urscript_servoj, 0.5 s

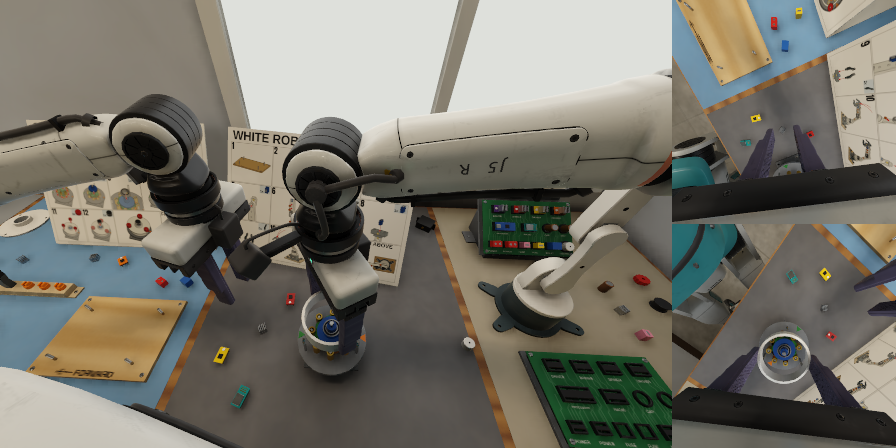R joints 109 -3 -99 98 -72 78 -37, 322 89 126, 0 0 -100, 71 71 0, 90. L joints 84 68 -74 134 96 -100 -24, 320 260 128, 0 0 -100, 100 0 0, 36. Torso joints 320. Base. Head 18 44. Camera 148 25 493, 69 22 -69, 31 -95 0
servoj([1.9010, -0.0510, -1.7274, 1.7124, -1.2587, 1.3620, -0.6515]) # right
rq_move(75) # right
servoj([1.4668, 1.1906, -1.2836, 2.3384, 1.6794, -1.7369, -0.4202]) # left
rq_move(184) # left
set_torso([0.320])
set_base([0.000, 0.000, 0.0000])
set_head([0.3127, 0.7603])

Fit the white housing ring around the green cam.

servoj([1.8643, -0.0564, -1.7690, 1.7321, -1.3091, 1.3139, -0.6306]) # right
rq_move(95) # right
set_head([0.3112, 0.7603])
